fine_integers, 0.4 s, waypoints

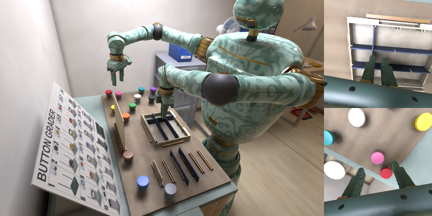R 515 -401 131, 0 0 -100, 76 65 0, 58. L 379 -106 70, 0 0 -100, 21 98 0, 14. Base. Camera 729 470 552, -42 -72 -55, -89 45 9
51474,-40128,13063,13062,28565,57,5801,37901,-10591,7038,3380,31215,-12,1390,0,0,0

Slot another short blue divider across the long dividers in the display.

51481,-40118,12994,13030,28648,122,5801,38696,-2854,8854,9717,29845,46,2624,0,3,0
